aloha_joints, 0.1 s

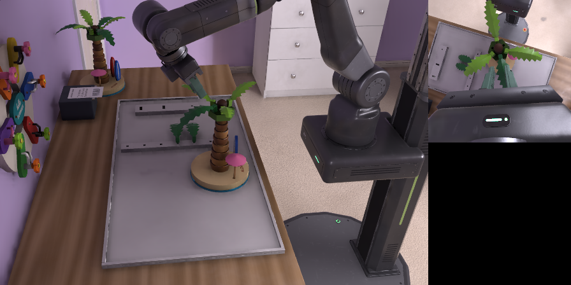R joints -20 40 62 -2 107 -3, 531 92 299, -45 -19 -87, -39 92 0, 21. Torso joints 436. Base. Camera 625 1091 838, -11 -81 -57, -99 12 2
[-0.342, 0.703, 1.079, -0.031, 1.869, -0.054, 0.20, 0.436, 0.000, 0.000, 0.000]

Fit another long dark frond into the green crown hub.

[-0.268, 0.720, 1.007, 0.029, 1.784, 0.096, 0.22, 0.436, 0.000, 0.000, 0.000]
